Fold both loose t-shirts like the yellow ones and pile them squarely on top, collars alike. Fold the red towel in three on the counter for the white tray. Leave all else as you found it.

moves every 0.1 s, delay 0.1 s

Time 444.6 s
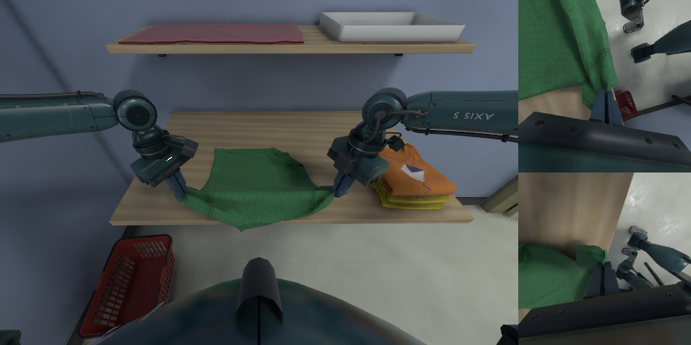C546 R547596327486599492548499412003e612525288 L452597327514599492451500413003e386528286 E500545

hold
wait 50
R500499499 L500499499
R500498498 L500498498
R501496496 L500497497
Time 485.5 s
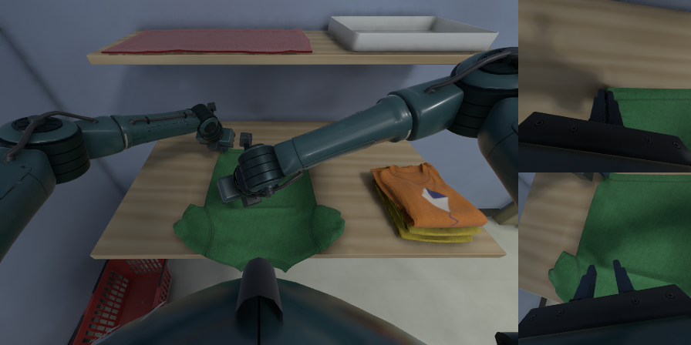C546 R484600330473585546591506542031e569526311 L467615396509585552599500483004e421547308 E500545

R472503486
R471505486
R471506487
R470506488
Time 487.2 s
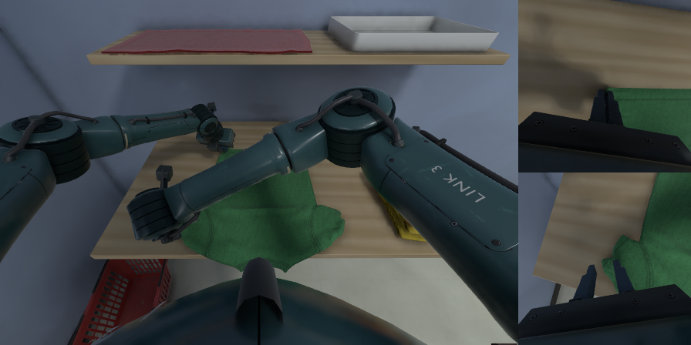C546 R447608315472585546590507543031e531537308 L467615396509585552599500483004e421547308 E500545

R501505502500500498500
R501507502
R501508502499500498500
R501508503499500498500
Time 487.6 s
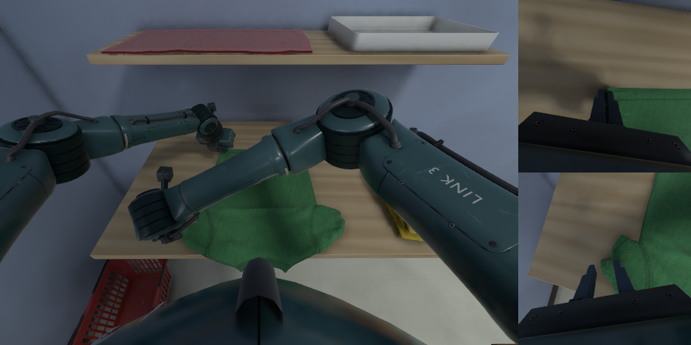C546 R448610316474585546590505543031e530537308 L467615396509585552599500483004e421547308 E500545

R501508503500500498500
R502508502500500498500
R501505502
R501504502500500499500
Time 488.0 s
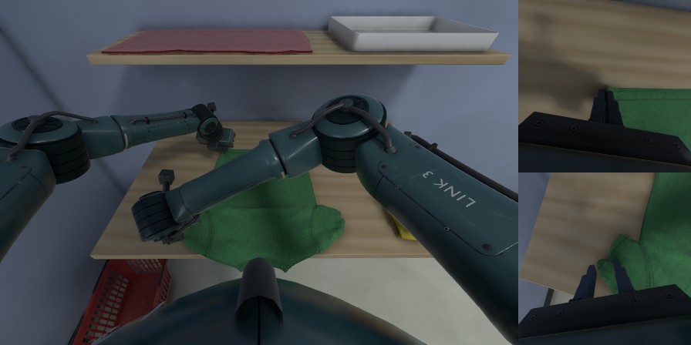C546 R448614317476586545590502543031e529539307 L467615396509585552599500483004e421547308 E500545

hold
hold
hold
hold
R500502500
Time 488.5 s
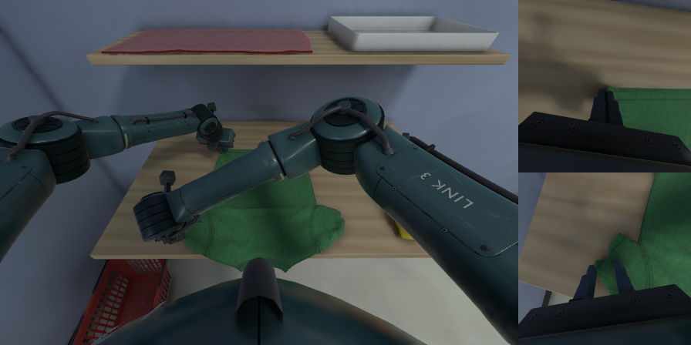C546 R449615318477586545590502543031e529539307 L467615396509585552599500483004e421547308 E500545

R500503500
R500503500
R500503499
R500503499
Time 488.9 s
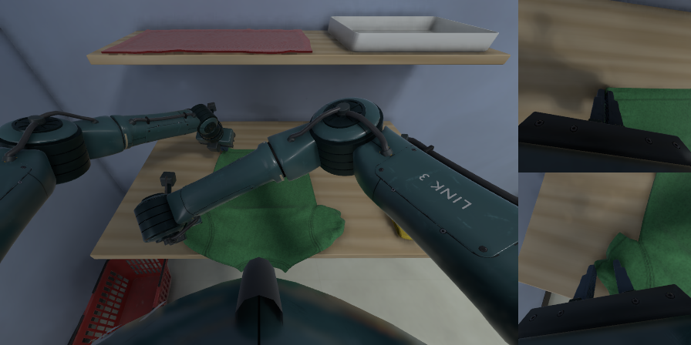C546 R449616318477586545590502543031e529540307 L467615396509585552599500483004e421547308 E500545

R499503500
R499503500
R500503500
R500503500
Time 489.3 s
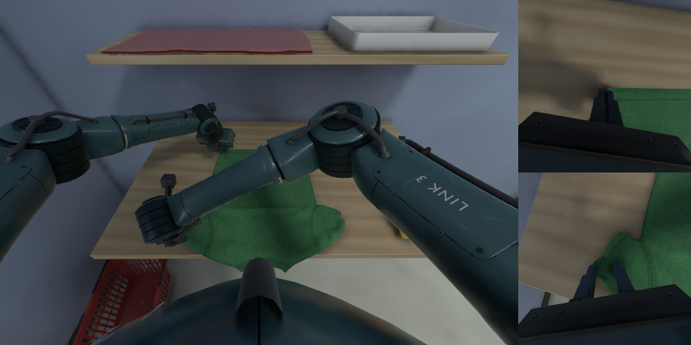C546 R448617317477586545590502543031e528541307 L467615396509585552599500483004e421547308 E500545

R500503501500500500494
R501504501
hold
R501503500
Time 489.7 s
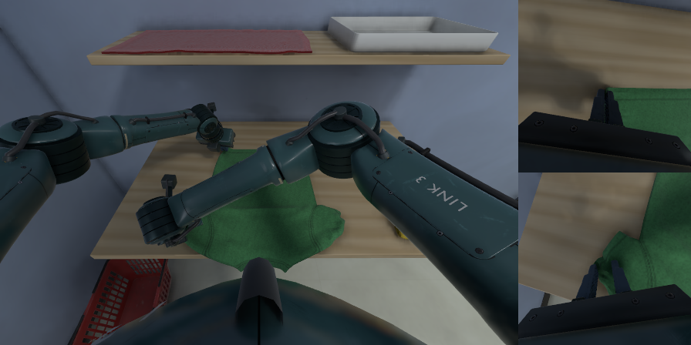C546 R448617318477586546590501543025e528541307 L467615396509585552599500483004e421547308 E500545

R501503500499500500496
hold
hold
hold
R501502500500500500495
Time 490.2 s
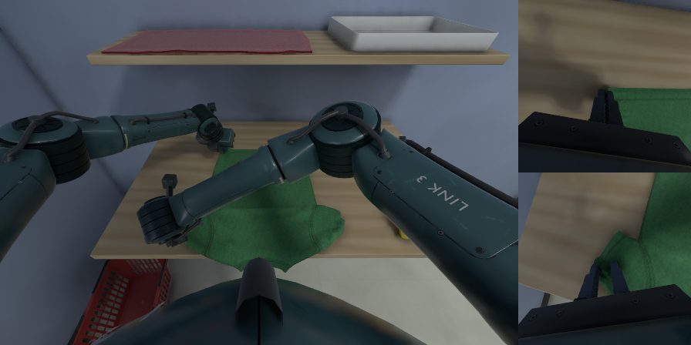C546 R449617318477586545590502543021e529541307 L467615396509585552599500483004e421547308 E500545

hold
R501503500
hold
R501503500499500500495
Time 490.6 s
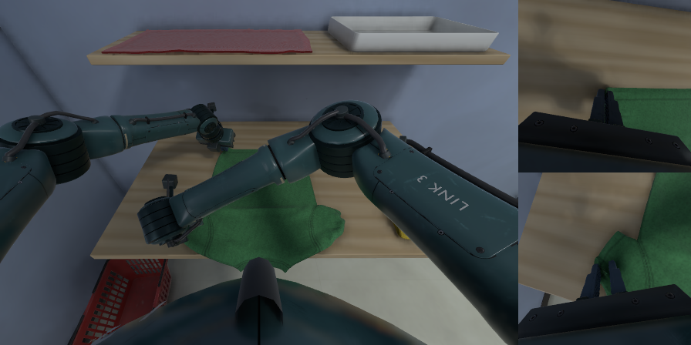C546 R449617318477586546590502543016e529541307 L467615396509585552599500483004e421547308 E500545

hold
R501503500
hold
R501503500499500499497
hold
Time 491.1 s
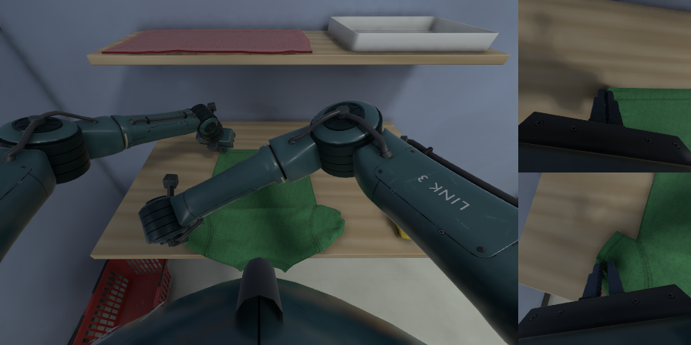C546 R449617318477586545590502543012e529541307 L467615396509585552599500483004e421547308 E500545

R501503500
R501503500500500500500
R501503501500500500497
hold
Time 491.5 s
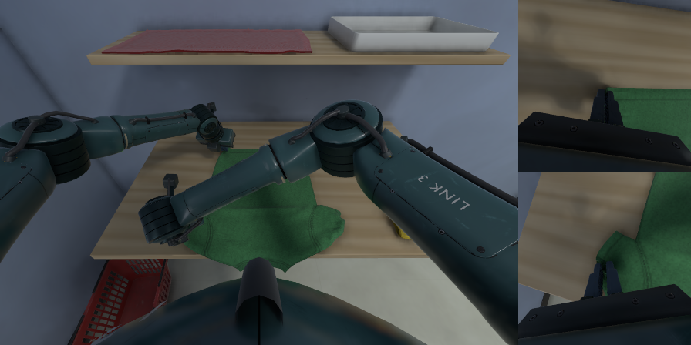C546 R449617318477586545590502543005e529541307 L467615396509585552599500483004e421547308 E500545

R501502501499500500503
hold
R501503500500500500495
R502503500
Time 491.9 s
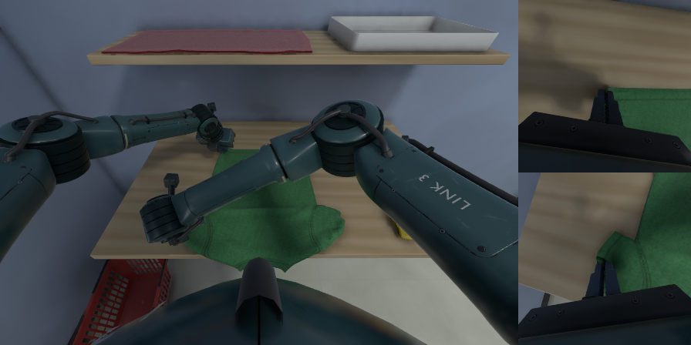C546 R449617318477586545590502543005e530541307 L467615396509585552599500483004e421547308 E500545

hold
R501503501
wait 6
R502500501499501500500 L500500500
R503496500499502500500 L500499500501500501500
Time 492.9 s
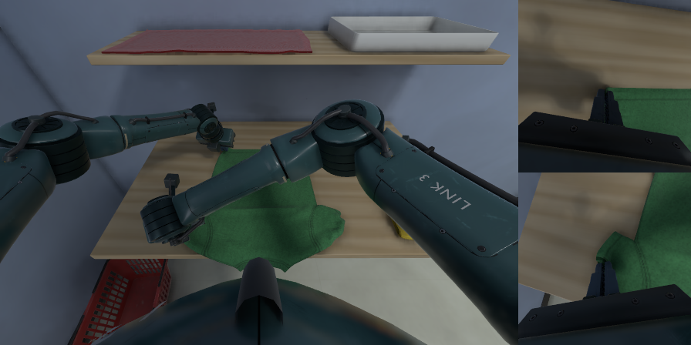C546 R449617318476586545590502543003e530541307 L467615396509585552599500483004e421547308 E500545

R503491500499502501500 L501497500501500503500
R504486500498503502500 L501496500501500504500
R506483500498503502500 L503496500501500504500
R508482500498503503500 L503496500501500504500
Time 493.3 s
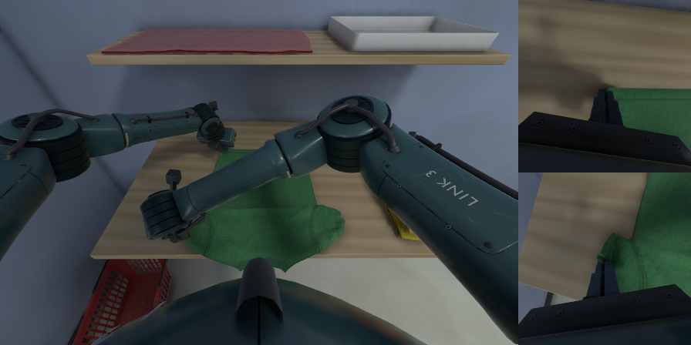C546 R451614318477587544592504540003e532539308 L467614396506585553598504483004e422546308 E500545

R508483500498504503500 L503496500501500505500
R510484500497504503500 L503496500501500505500
R511485499497503503500 L503497500500500504500
R512486500498503503500 L504497500500500504500
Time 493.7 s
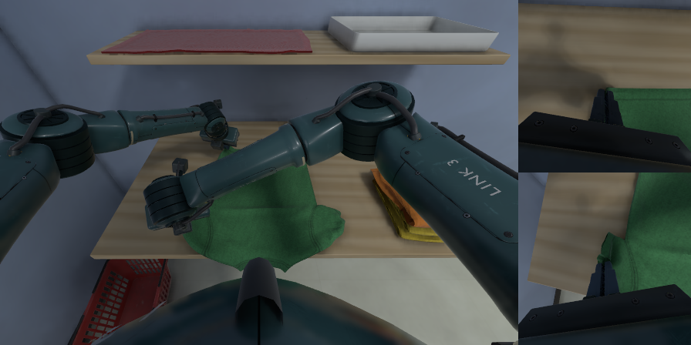C546 R454607318475587542593509535003e537535310 L468612396500584554598510483004e424544309 E500545

R514488500498503503500 L505497500500500504500
R516488499497503503500 L505497500500500504500
R517489499497503504500 L505498501500500504500
R517490499498503504500 L506498500500500504500
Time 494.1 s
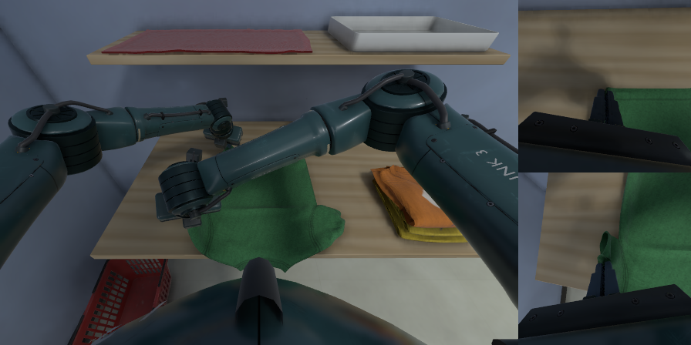C546 R461601318473587540594515531003e546532311 L470611396496584554597516483004e427543310 E500545

R518492499498502503500 L506498500500500504500
R518493499498502503500 L505498500500500504500
R518495499498503503500 L505499500500500504500
R519497499498503503500 L506499500500500504500
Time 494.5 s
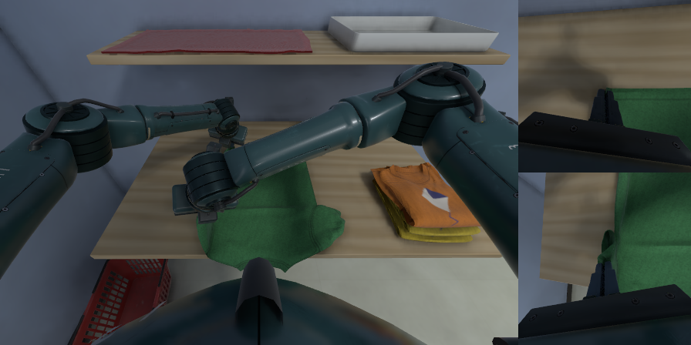C546 R468597317470587539594521527003e555530312 L472610396491584554596521483003e432543311 E500545

R519498499497502503500 L507500500500500504500
R519498500497502503500 L506500500500500504500
R520498499497502503500 L507500500500500504500
R520499499497502503500 L506500500501500504500
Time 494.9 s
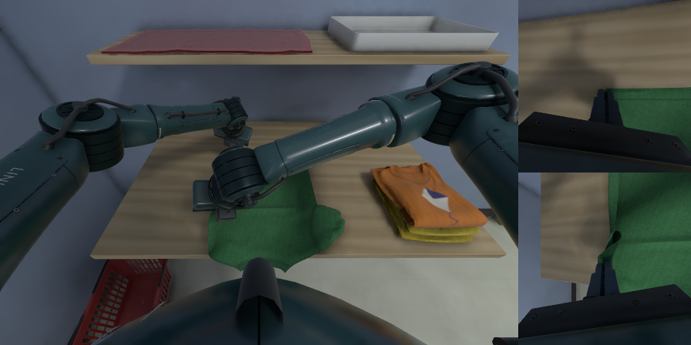C546 R476596317467587537594526523003e566531312 L475610396486583553595527483003e436543311 E500545

R520499499497502503500 L506500500501500504500
R519499499498503503500 L505500500500500504500
R519500499498503504500 L506500500500500504500
R519502499497502504500 L506501500500500504500e513498499
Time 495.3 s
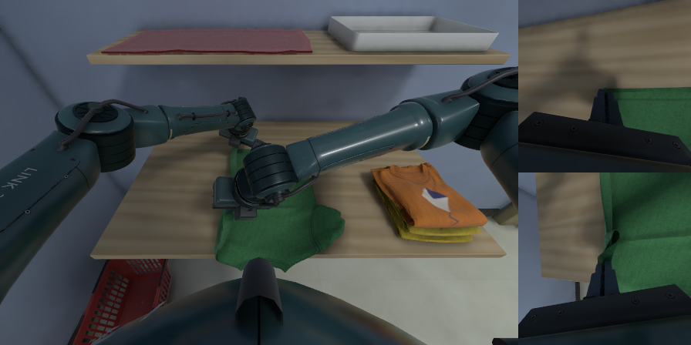C546 R485595316464587535593531518003e577531310 L478609396481582554593532483003e441543311 E500545

R520504499497502504500 L506501500500500504500
R520506499497502503500 L506501501500500504500
R519508499497502503500 L506502500500500504500
R518509499497502504500 L506502500500500504500
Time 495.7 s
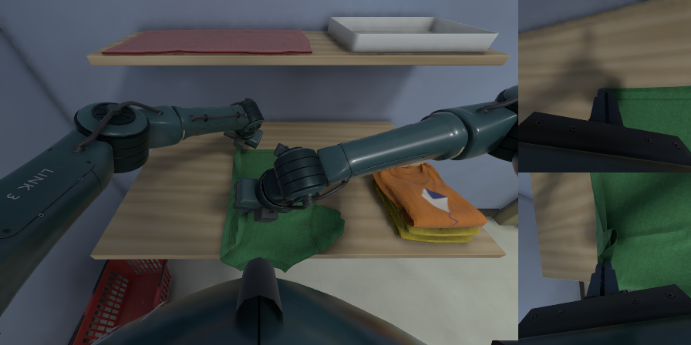C546 R493597316460586532592537514003e588534306 L480610396476581554591538483003e447544311 E500545

R517511499497502504500 L505503500500500504500
R515511499496502504500 L505503500500500505500
R513512499496502504500 L504503500500500505500
R511513499496502505500 L503503500500500505500
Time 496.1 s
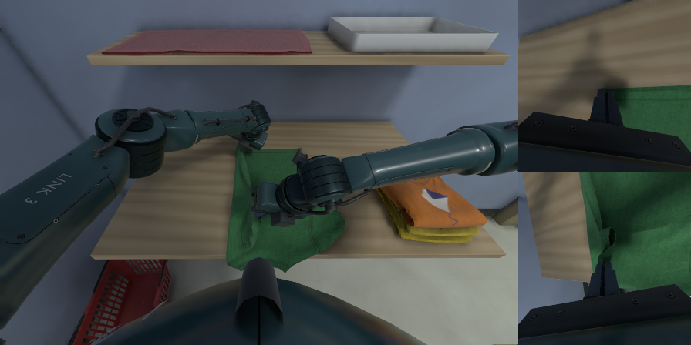C546 R500601316456585529590543509003e597538301 L483611396471580553589543483003e453546310 E500545

R510515499496503505500 L502504501501500505500
R509517500496503505500 L503505501501500505500
R507517500497502504500 L503504500500500505500
R506516500497501504500e508507493 L502503500500500504500
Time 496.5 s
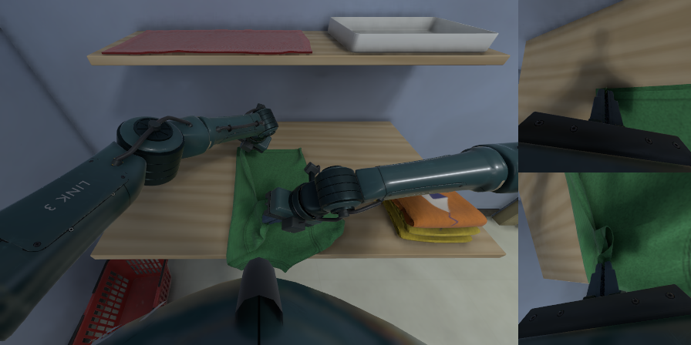C546 R505607315451583526587550503003e604543297 L484613396466577554585549484003e459549309 E500545

R503512499497501503500 L500503500500500503500
R502508499498501502500 L500503500500500502500
R501504500
hold
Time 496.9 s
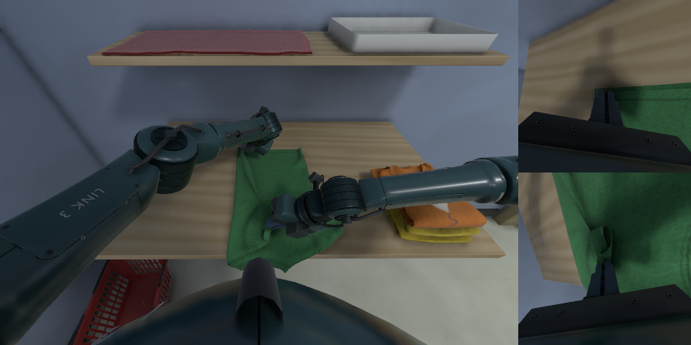C546 R506613315448582524584554500003e606546294 L484614396462576553583553483003e464551307 E500545

hold
hold
L500500500500500500509
R500501500500500499510 L500500500500500499510
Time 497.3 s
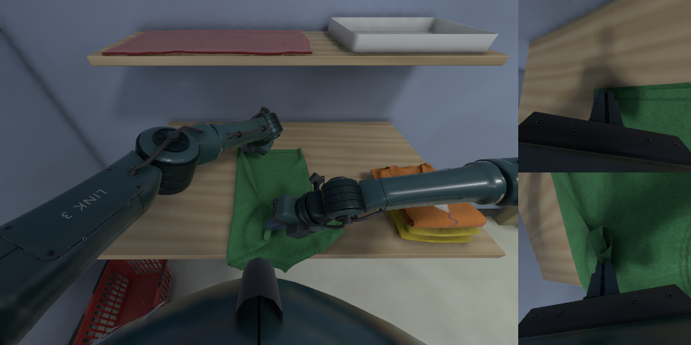C546 R506613315448582524584554500003e606547294 L485614396462576553583553483004e464551307 E500545

R500501500500500498506 L500500500500500498505
R500501500500500497510 L500500500500500497503
R501501500500500495500 L501500500500501495500
R502501500500500494514 L502499500500501494512
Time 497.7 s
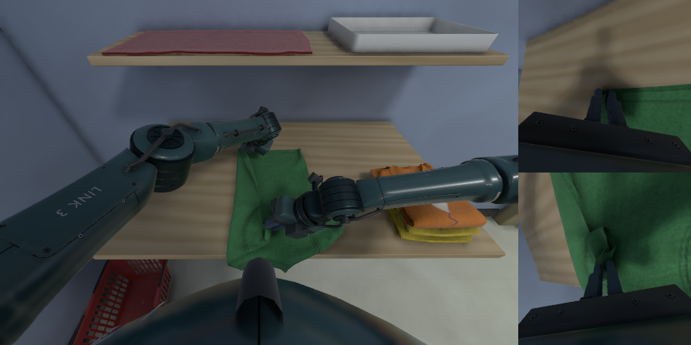C546 R506614315451584524586551500013e605546295 L485614396465577553585550483015e462551308 E500545

R501500500500500492500 L502499500500500492500
R502500500500500490505 L503499500500500490505
R503499500500500489500 L503499500500500488500
R503499500500500489500 L504499500500500488500
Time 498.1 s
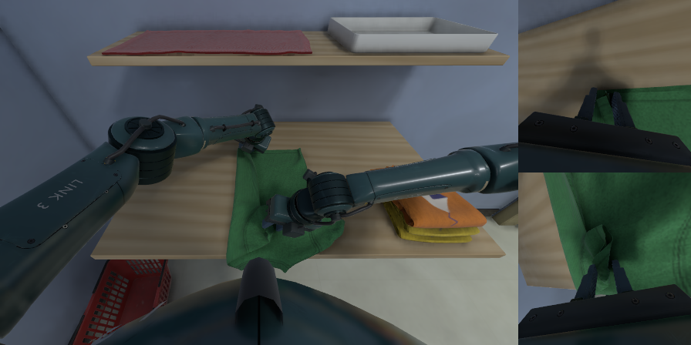C546 R507614315462589524592539500028e601544299 L486614396475581554590539483028e455548310 E500545

R504499500500500490500 L505499500500500490500
R506500500500500492500 L506499500500500492500
R510501500500500494500 L509500500500500494500
R512501500500500495500 L512501499499500496500
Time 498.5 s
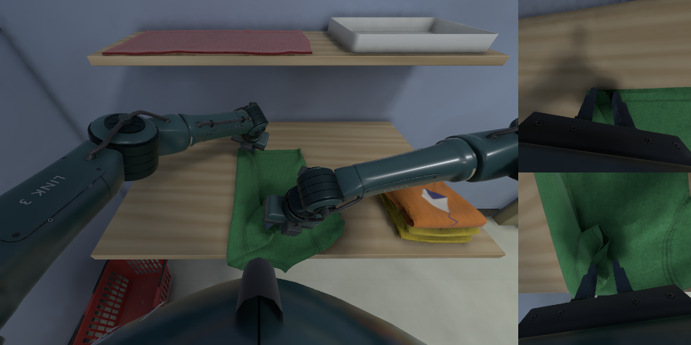C546 R510614315474594524596527501028e596540302 L488614396487583554595526483028e449547311 E500545

R514501500500500496500 L514501499499500497500
R515501500500500497500 L514500500500500497500
R513500500500500498500 L512500500500500497500
R511499500500500498500 L510499500500500498500
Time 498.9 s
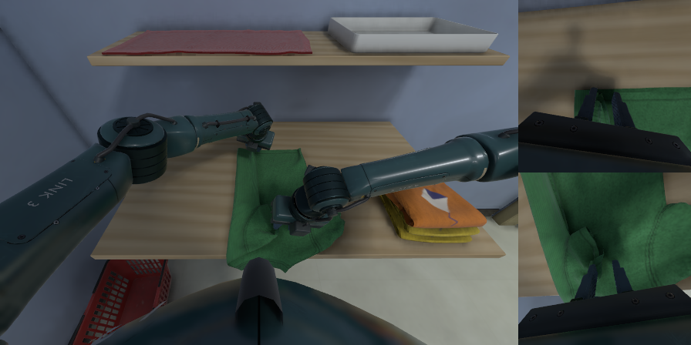C546 R516614315479595524598521501028e598539301 L493614396491584553596521483028e452549310 E500545

R509497500500500498500 L508497499500500498500
R508494500500500498500 L507495499
R507490501 L505492498500500499500e500491501
R506488501500500499500e503487497 L505490497500500499500
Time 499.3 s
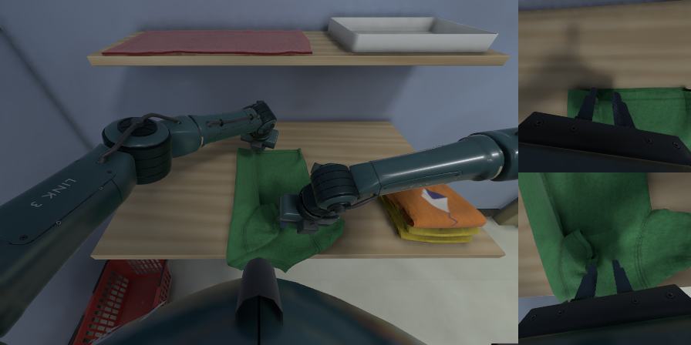C546 R519612315482595524598519501028e600537299 L497613395493584553597519483028e454548310 E500545

R505488501500500499500e504488497 L504489497500500499500
R503489500 L503491498500500499500
R503491501 L501492499
R502493501 L500494499
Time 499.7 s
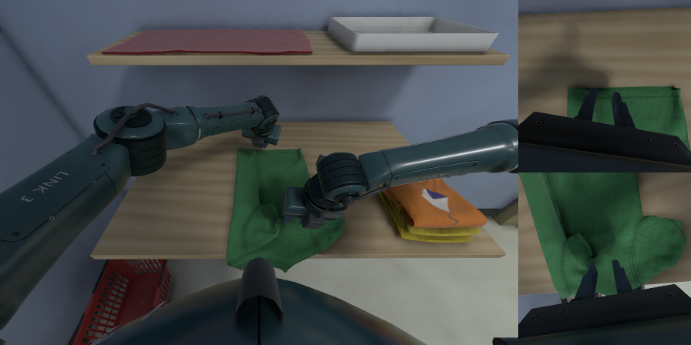C546 R521607316482595524598518501028e602533298 L499608394494584554597518483028e453545311 E500545

hold
hold
hold
R504499502500500499500 L497499497500500499500
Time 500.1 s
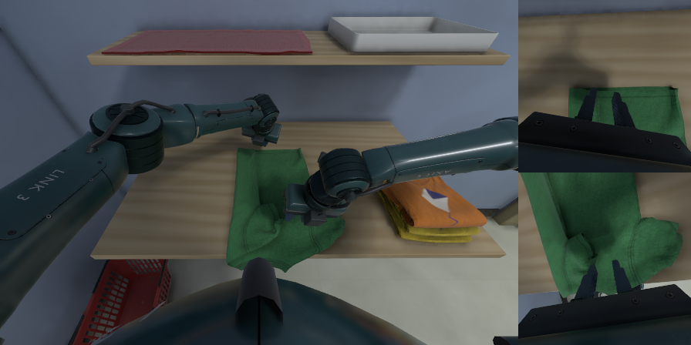C546 R522606316482595524598518501028e603532297 L498607394494584554597518483028e452544311 E500545

R510497505501499498500 L494498493
R517494509502499498500 L489496489500501498500
R523493512502498497500 L487494485500501497500
R527492516503498496500 L484493481500501496500
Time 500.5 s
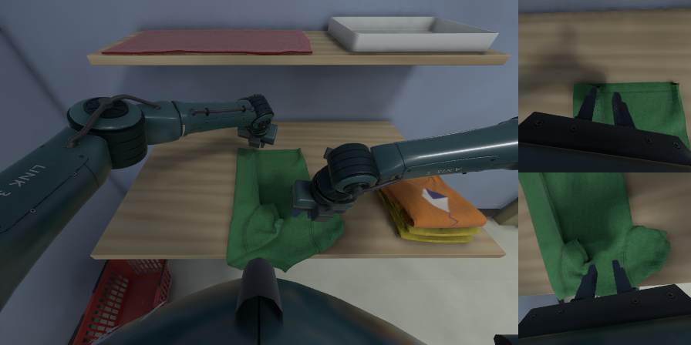C546 R527604319484595526599516502028e606531295 L495606391496584554597515482028e446542311 E500545

R529492519503497496500 L484493479500501496500
R528492521503497497500 L485493478500501497500
R524494521504497497500 L488494477499501497500
R520495522504498497500 L490495476499501497500e475491495
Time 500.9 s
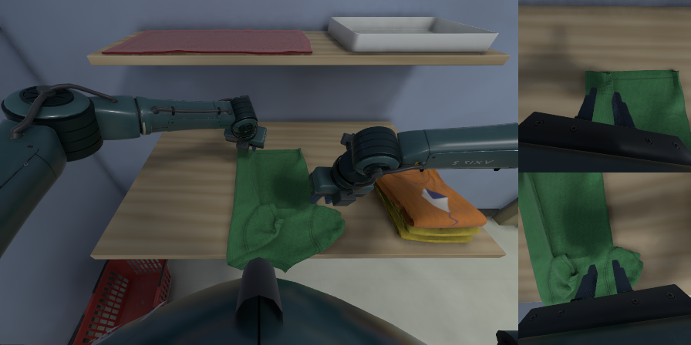C546 R538601327488595529599511507028e613529288 L489603382502584554598511481028e430537310 E500545

R516496524504498497500 L492495476499501497500e477490494
R510498526504497497500 L496495475499502498500
R506500526504497498500 L499496474499502498503
R504501529504497498500 L501496473499502498500
